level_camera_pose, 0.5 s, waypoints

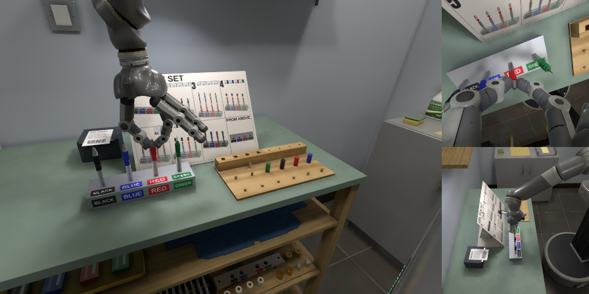R -163 242 498, 9 100 0, 100 -9 -1, 5, tips 0 -17 176, 30 125 157, 0 11 177, -30 125 157. Camera 389, 1 46 89, 100 -3 0
R459561374509600500600491499005t500500500i500500500m500500500r500500500

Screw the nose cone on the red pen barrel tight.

R459561374505600492550491414000t500513495i500499501m500482492r500501500
